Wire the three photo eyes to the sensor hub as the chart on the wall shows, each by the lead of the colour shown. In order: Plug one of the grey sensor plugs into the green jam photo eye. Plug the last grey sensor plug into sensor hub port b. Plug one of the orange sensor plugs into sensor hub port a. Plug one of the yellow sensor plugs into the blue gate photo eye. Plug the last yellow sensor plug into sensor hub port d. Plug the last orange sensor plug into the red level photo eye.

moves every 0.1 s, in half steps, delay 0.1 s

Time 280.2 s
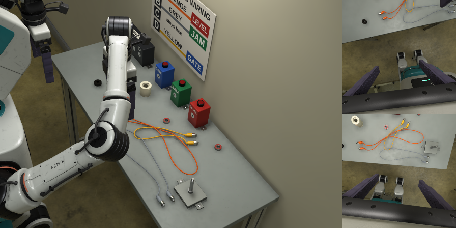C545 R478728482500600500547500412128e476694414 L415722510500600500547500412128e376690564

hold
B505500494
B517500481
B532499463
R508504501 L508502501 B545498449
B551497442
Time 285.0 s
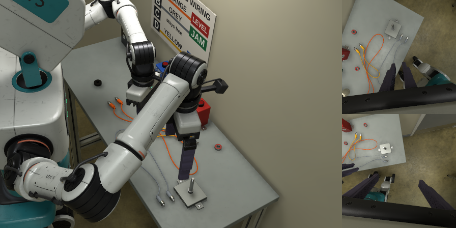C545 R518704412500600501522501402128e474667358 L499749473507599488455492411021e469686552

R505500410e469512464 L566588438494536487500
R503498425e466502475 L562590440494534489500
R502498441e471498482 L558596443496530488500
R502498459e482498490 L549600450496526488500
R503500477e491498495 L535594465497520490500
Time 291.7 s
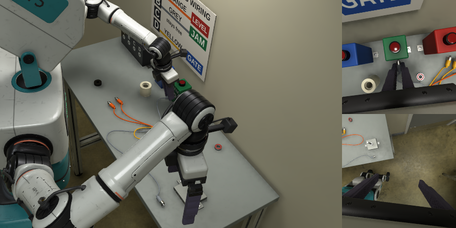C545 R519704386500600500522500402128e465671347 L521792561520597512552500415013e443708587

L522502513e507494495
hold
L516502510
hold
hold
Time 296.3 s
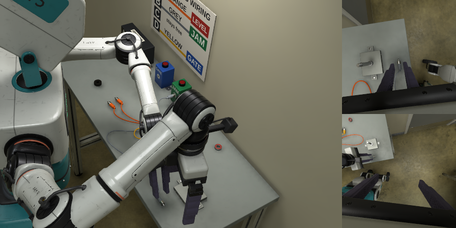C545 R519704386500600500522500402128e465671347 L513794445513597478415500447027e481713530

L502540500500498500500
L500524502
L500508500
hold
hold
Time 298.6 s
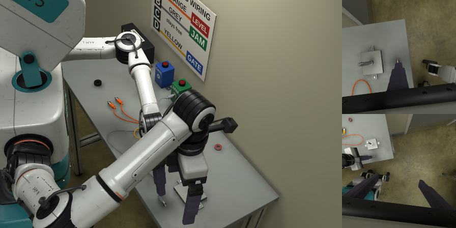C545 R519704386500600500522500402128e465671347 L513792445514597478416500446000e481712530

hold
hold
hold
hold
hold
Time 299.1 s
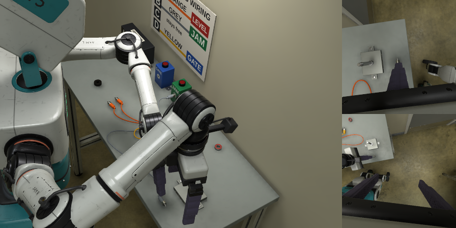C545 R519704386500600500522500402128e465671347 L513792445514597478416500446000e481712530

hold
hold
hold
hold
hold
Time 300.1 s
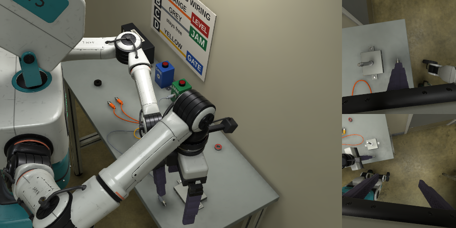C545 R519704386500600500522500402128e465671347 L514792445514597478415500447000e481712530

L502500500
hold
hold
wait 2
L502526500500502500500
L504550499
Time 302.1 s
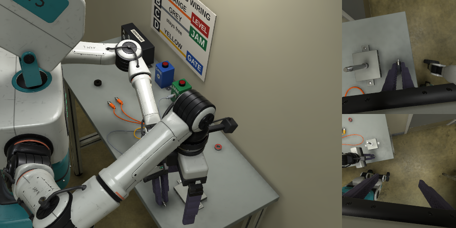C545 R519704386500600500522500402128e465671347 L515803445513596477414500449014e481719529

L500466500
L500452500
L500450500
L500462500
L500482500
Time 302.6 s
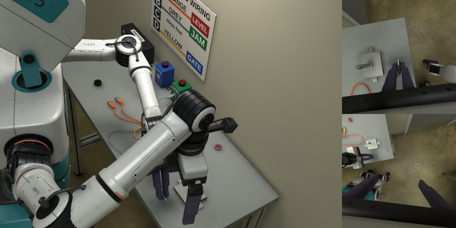C545 R519704386500600500522500402128e465671347 L515794445513596477414500449014e481714530

hold
hold
L498468502502496500500
L497436508502492502500
L493424523503490504500
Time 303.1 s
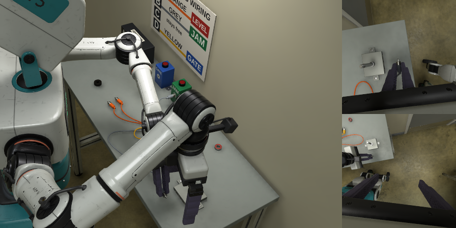C545 R519704386500600500522500402128e465671347 L514789445514597478415500448014e481711530

L490428540503488504500
L485440561503486504500
L477456578505486503500e479462564
L472476597505482505500e471470579
L468490612505480505500
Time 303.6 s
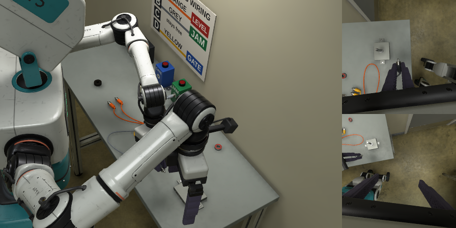C545 R519704386500600500522500402128e465671347 L510771459514597482422499438014e477699542

L467498618505478505500
L465502622507476505500
L465504622507474507500
L465502622507474505500e435496580
L465502622509474505500e428496577
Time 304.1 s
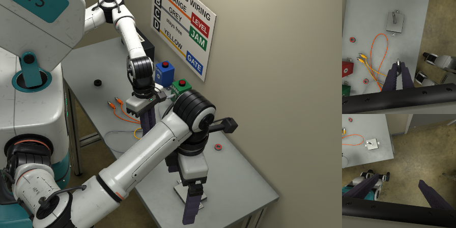C545 R519704386500600500522500402128e465671347 L501770491513598489437500422014e463697568

L465502622509472505500e422502574
L465502622508470503500e417506567
L465502622507470503500e410512562
L463502623507472503500e405514554
L461500623508472501500e400516547
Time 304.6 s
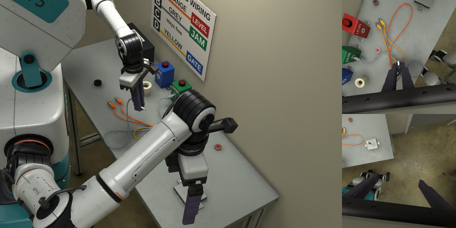C545 R519704386500600500522500402128e465671347 L491770524513599498460503408014e439698588

L459502621508470501500
L459502621508470501500
L457502621510470501500
L455500620510470499500
L455500620508472499500
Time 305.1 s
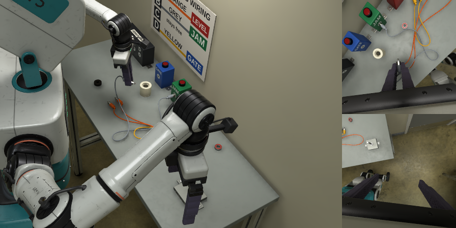C545 R519704386500600500522500402128e465671347 L479770557512599507487509401014e410706597

L453500620508472499500
L453502620508472499500
L455500620508472497500
L457500621510472497500
L465500622510474497500e458522486
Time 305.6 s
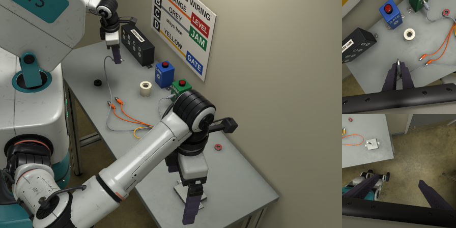C545 R519704386500600500522500402128e465671347 L465770590512598516514514402014e385715596

L480500624508476497500e475520492
L492500626507476495500
L508504624507478495500
L523508616508482497500
L528520599508484497500
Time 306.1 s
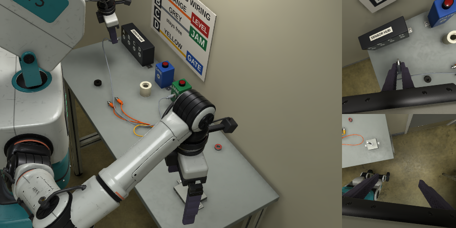C545 R519704386500600500522500402128e465671347 L460770623511597524537518409014e380718594

L526540579505486495500
L518566558505486495500
L512584539505488495500
L507578521506494497500
L505560507
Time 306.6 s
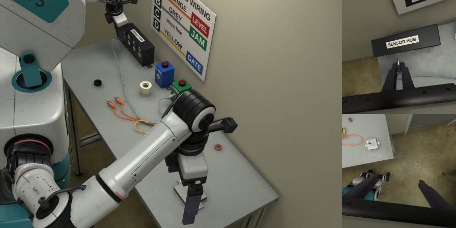C545 R519704386500600500522500402128e465671347 L465784643510595529550520416014e389714596

L502534502
hold
hold
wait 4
L502500500
L507500503
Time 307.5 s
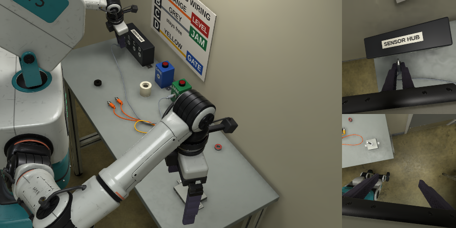C545 R519704386500600500522500402128e465671347 L466792644510595530551521416014e390714597

L513500506
L515500508
L515500508500498500500
L513500508
L516500510
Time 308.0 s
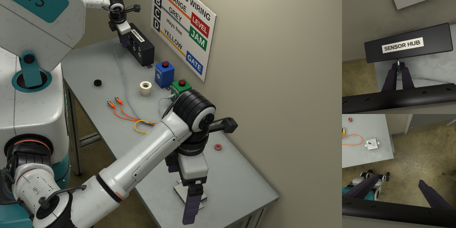C545 R519704386500600500522500402128e465671347 L469793645510595530551521417014e394714597

L520500511
L522500513
L518500512
hold
hold
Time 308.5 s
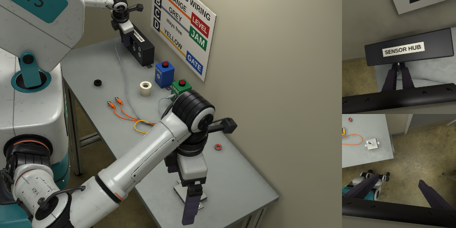C545 R519704385500600500522500402128e465671347 L470793646508595529551521417014e398713598

L505500503
L498500498
hold
L497498496
hold
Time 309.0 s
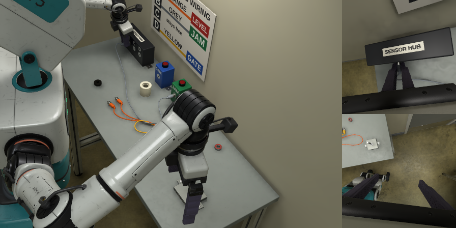C545 R519704386500600500522500402128e465671347 L470793646510595530551521417014e396714597

hold
L498498498498502500515
L497498496498500500513
L497498496500500500500
hold
hold
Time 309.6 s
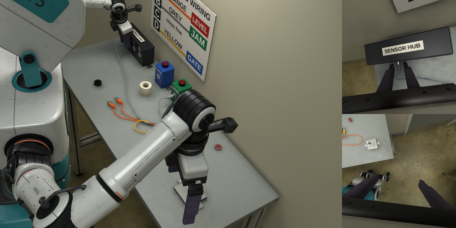C545 R519704386500600500522500402128e465671347 L470792646510595530551521417027e395714597

hold
L499486496500498500500
L498460486500496500500
L498450460498486498500
L500456427493468497500
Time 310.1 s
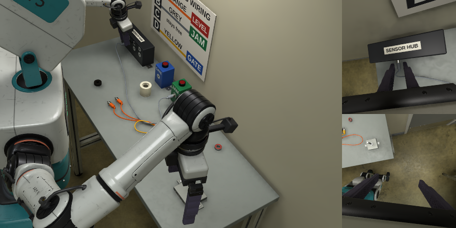C545 R519704386500600500522500402128e465671347 L470787643510595530554520418027e394713597

L498472405493452495500
L497486393493440493500
L496496391493436491500
L497502393493434493500
L497502397493432493500
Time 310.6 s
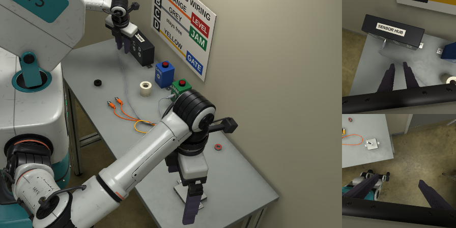C545 R519704386500600500522500402128e465671347 L470781616502596528588511454027e393713597

L498502401493432495500
Re498500500 L496502402495434495500e541482502
L496502400497434494500
L498502399499432494500
L497506393501432496500
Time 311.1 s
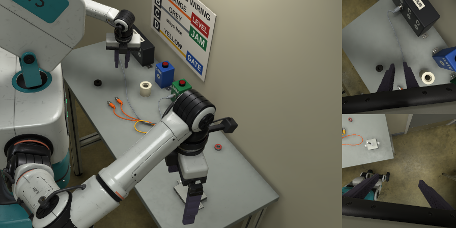C545 R519704386500600500522500402128e465671347 L469781589492597524599504516027e403710598

L497514393501438496500
L498528399502444498500
L499540421502456498500
L499548454502472498500
L499540480500486498500e520504495
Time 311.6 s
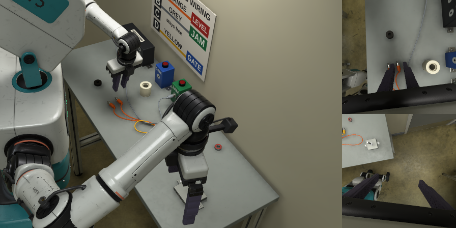C545 R519704386500600500522500402128e465671347 L469788564484596521579500562027e421708596

L499518494
hold
L500500500498500500500
hold
hold
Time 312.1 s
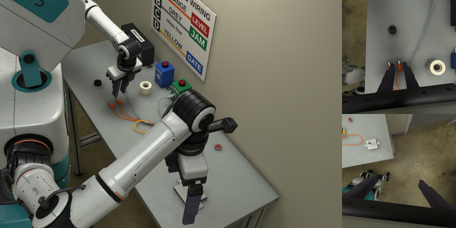C545 R519704386500600500522500402128e464671347 L469792562483597520576500565027e424708595

L500526500
L502552500
L502554500
L500540500
L500522500
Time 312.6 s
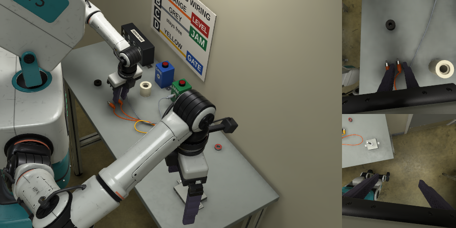C545 R519704386500600500522500402128e465671347 L469802562483597520576500565027e426711594

hold
hold
hold
L500500500500500500473
hold
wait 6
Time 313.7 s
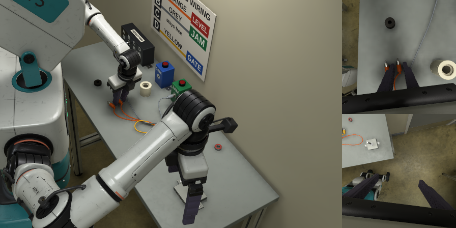C545 R519704386500600500522500402128e465671347 L469803562483597520576500565017e427712594

hold
hold
L500488500
L500466500
L500452500
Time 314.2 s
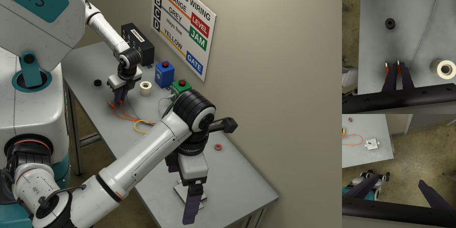C545 R519704386500600500522500402128e465671347 L469801562483597520576500565014e426712594

L498450500
L500462502
L500482500
hold
hold
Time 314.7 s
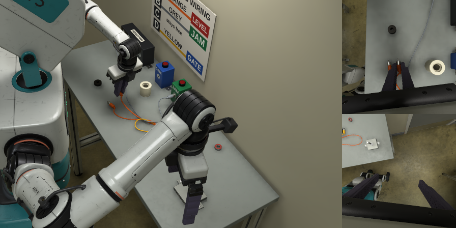C545 R519704386500600500522500402128e465671347 L469792562483597520576500565014e424709595

hold
hold
hold
L498502500
hold
hold
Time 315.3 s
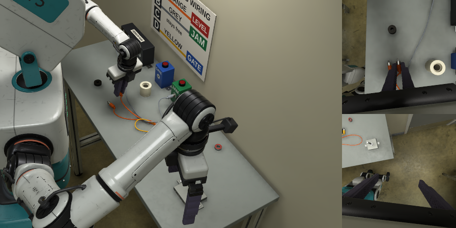C545 R519704386500600500522500402128e465671347 L469792562483597520576500565014e424709595

hold
L499470504500508500500
L497442510500518502500e480480505
L490436526500524502500e465480507
L483442547501530504500e449490509
L474456570501538506500
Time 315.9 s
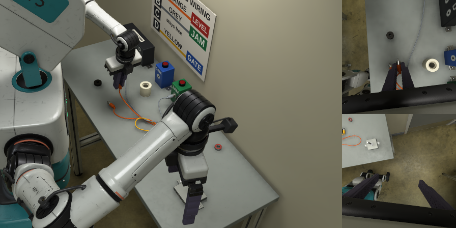C545 R519704386500600500522500402128e465671347 L468782565485597521583501555014e419706596

L466470588501544508500
L462484600501550510500
L461494609503556510500
L459498611504558512500
L459500611504560514500
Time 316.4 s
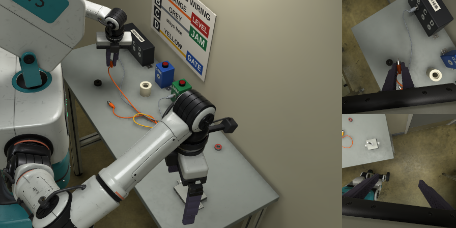C545 R519704386500600500522500402128e465671347 L459775590490596527599507514014e395712597

L465500610506562513500
L474498613508560513500e445526484
L484498615508560515500
L499500617508558515500
L517500617508556515500
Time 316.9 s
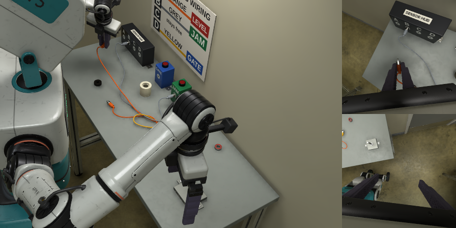C545 R519704386500600500522500402128e465671347 L449775620495594535589519459014e378719593

L532502611510552515500
L540512597510544513500
L540528581508538511500
L533550560507532509500
L524566541507526507500
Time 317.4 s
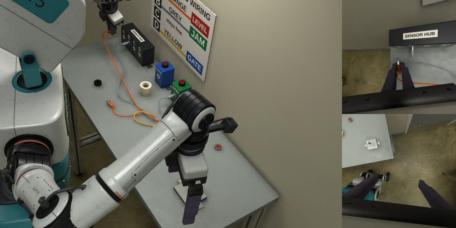C545 R519704386500600500522500402128e465671347 L456778649500591541559533426014e385715596

L513564522505516503500
L507554507
L504532499
hold
L502500500
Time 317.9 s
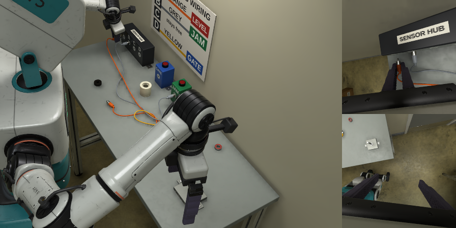C545 R519704386500600500522500402128e465671347 L459793654502590543548537421014e390715597

hold
L502500500
L502500500
L508500503
L513500508
L516500510
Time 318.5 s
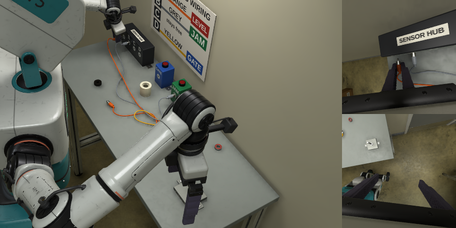C545 R519704386500600500522500402128e465671347 L460793655502590543549537421014e391715597

L515500508502500500500
L515500508
L516500510
L520500511
L522500513
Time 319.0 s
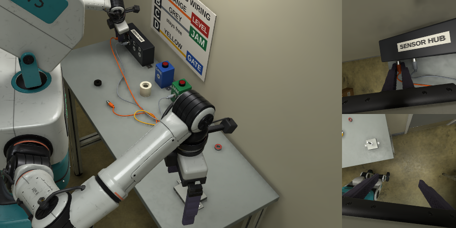C545 R519704385500600500522500402128e465671347 L463793656501590543549537421014e396714597

L518500512
hold
hold
L505500503
L498500498
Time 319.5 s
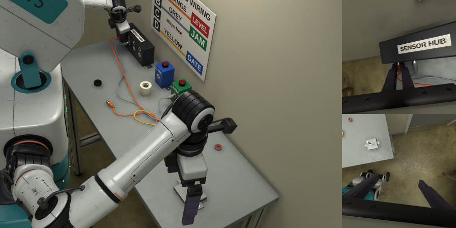C545 R519704385500600500522500402128e465671347 L464793657500590543548537421014e398714598

L495500497
hold
hold
L498498498498500500515
L498498498498500500509
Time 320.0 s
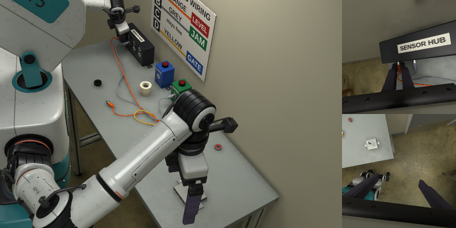C545 R519704386500600500522500402128e465671347 L464793657502590544549538421014e395714597

hold
hold
hold
hold
L500496498
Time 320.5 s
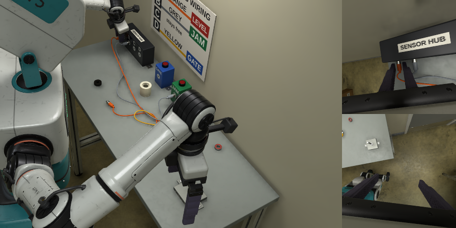C545 R519704386500600500522500402128e465671347 L463793657502590543549537421023e395714597

L499470494
L498444486
L497446464498504502500
L501462439496506503500
L518482413494508503500
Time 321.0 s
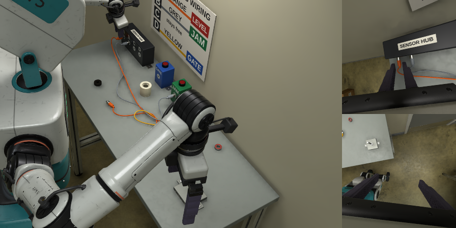C545 R519704386500600500522500402128e465671347 L463782651502590543547537420023e391714597

L533496392490510503500
L548502384490512503500
L558502383490512503500
L564504384488514504500
L565504388486516504500e567484500
